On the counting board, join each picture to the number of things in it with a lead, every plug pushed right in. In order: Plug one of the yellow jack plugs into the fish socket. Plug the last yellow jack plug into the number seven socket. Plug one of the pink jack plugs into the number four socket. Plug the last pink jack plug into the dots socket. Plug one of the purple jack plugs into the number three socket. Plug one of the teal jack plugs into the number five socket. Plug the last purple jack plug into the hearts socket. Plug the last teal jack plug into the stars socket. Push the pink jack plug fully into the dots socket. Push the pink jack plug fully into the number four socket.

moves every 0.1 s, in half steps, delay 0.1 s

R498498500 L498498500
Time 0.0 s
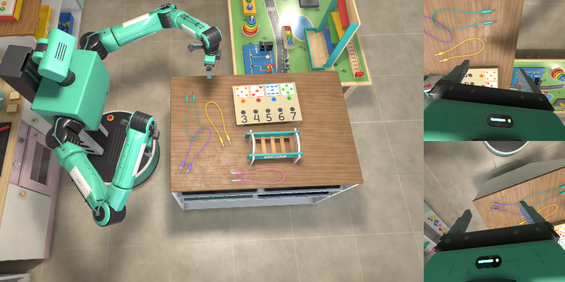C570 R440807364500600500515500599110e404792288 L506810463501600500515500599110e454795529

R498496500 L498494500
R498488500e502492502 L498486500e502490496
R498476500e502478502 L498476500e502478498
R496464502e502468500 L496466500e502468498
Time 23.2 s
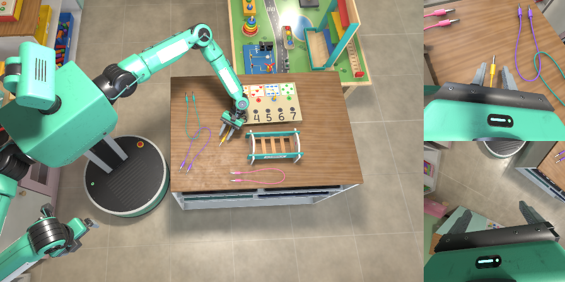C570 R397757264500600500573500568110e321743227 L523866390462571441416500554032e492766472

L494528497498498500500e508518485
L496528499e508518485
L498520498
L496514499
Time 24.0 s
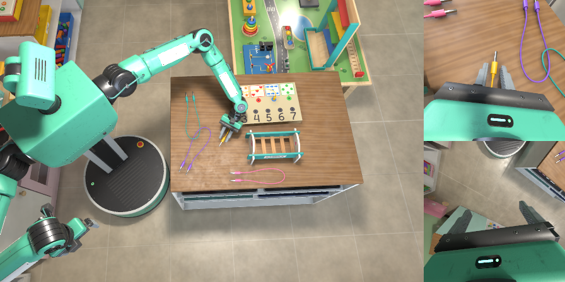C570 R397757264500600500573500568110e321742227 L522873390462570440415500553020e493770470

hold
hold
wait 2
L497482508
L497464520
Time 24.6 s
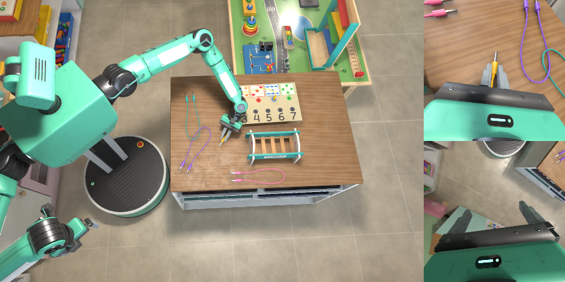C570 R397757263500600500573500568110e321742227 L522872390462570440415500553012e493769470

L509448550
L527442581
L555442593
L580446588502502498500
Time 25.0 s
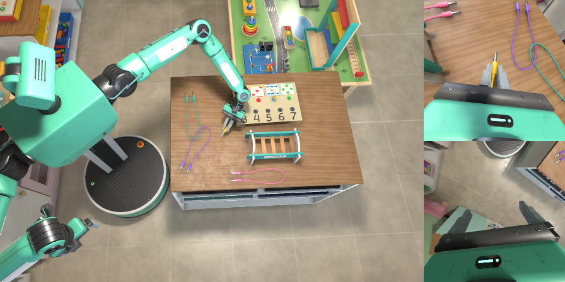C570 R397757264500600500573500568110e321742227 L529860405463570439415500553012e491759475

L598454579516508490500
L607458572529514480500
L614464567543522468500
L623466562555528455500
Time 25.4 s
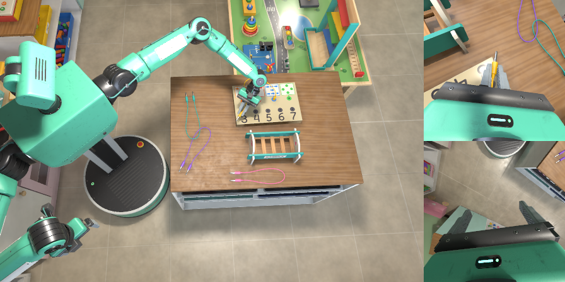C570 R397757264500600500573500568110e321742227 L552851422468585458421501561012e492760473

L631470557560530446500
L640472552559530442500
L645476545555532437500
L648482535550532432500
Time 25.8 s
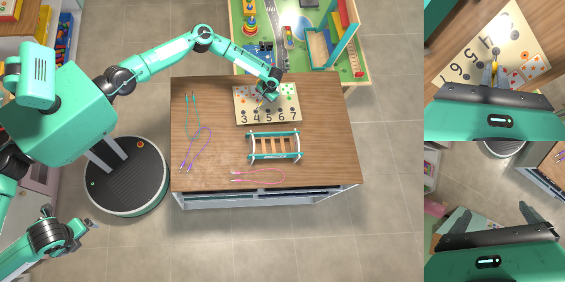C570 R397757263500600500573500568110e321742227 L581846434502600502437500577012e496766467

L651490520546532430500e525530453
L647498503542532429500
L624508477536530434500
L593522459526524445500
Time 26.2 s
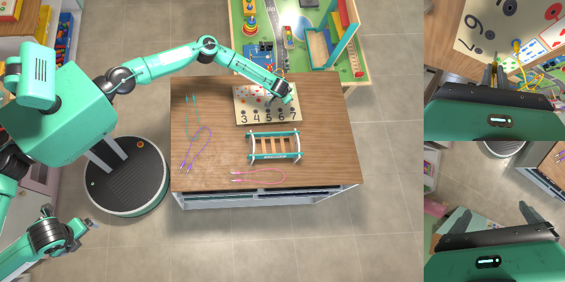C570 R397757264500600500573500568110e321743227 L611846436550583526455499589012e501773456

L552524459515516464500
L518522472507510481500
L502512486503506490500
hold
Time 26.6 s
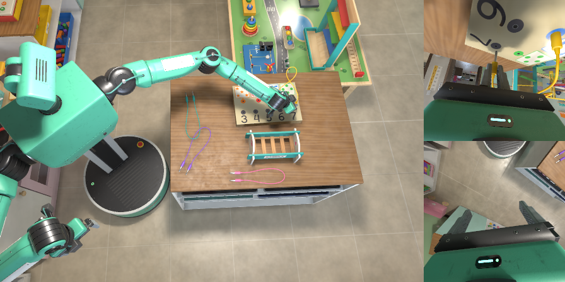C570 R397757264500600500573500568110e321742227 L619851431565571527462499593012e502779451

hold
hold
hold
hold
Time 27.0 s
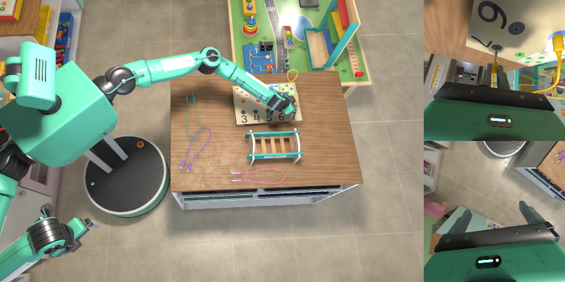C570 R397757263500600500573500568110e321743227 L619851430566570527463499593012e502779451

L496494499
hold
hold
hold
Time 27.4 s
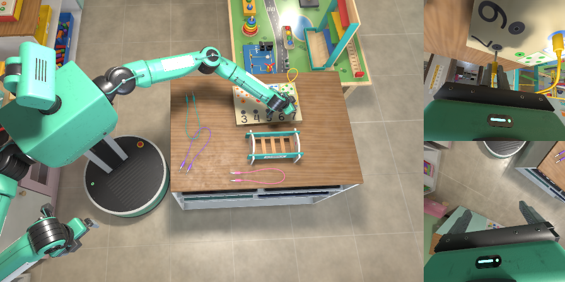C570 R397757264500600500573500568110e321743227 L619851430566570527463499593012e502779451

hold
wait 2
L496502501498500500500
L496508501
L496512499498500500500
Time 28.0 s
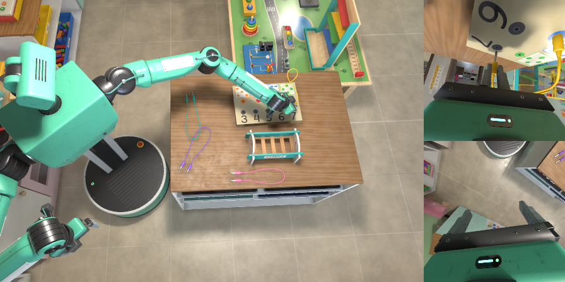C570 R397757264500600500573500568110e321743227 L619852430566571526463500593012e502780451

L498512500
L498516500
L496520499
L498526500
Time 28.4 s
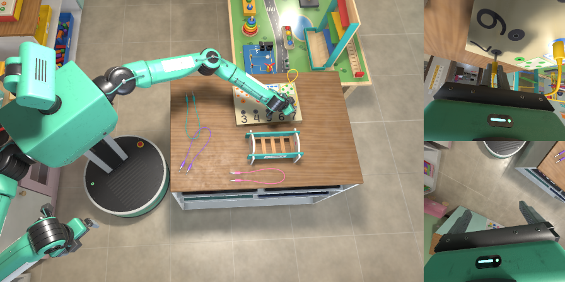C570 R397757263500600500573500568110e321742227 L619856430566571526463501593012e502782449

L496526499
L498526500
L498528500
L498524500
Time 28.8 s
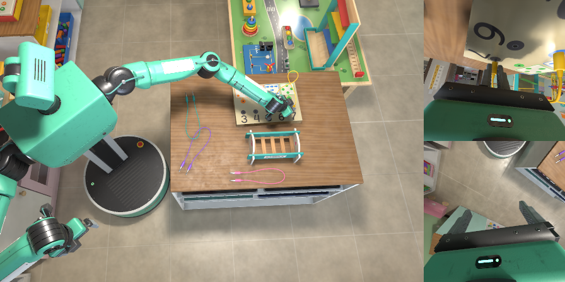C570 R396757263500600500573500568110e321742227 L619860430566570526463501593012e502785447

hold
L498504500
L498496500
L498494500
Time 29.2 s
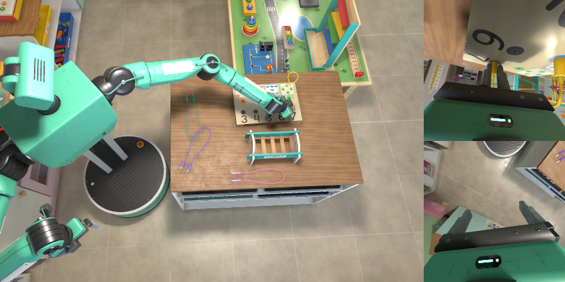C570 R397757263500600500573500568110e321743227 L619861430566570526463501593012e502785447

hold
hold
hold
hold
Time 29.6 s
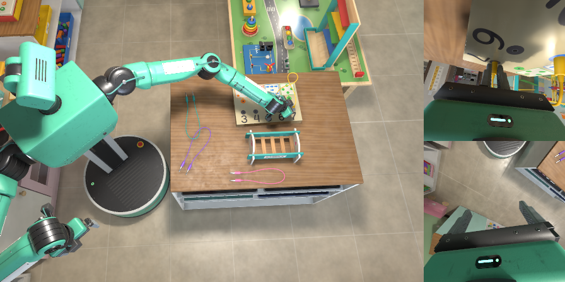C570 R397757264500600500573500568110e321743227 L619861430566571526463500593012e502785447

hold
L496494499500500498516
hold
hold
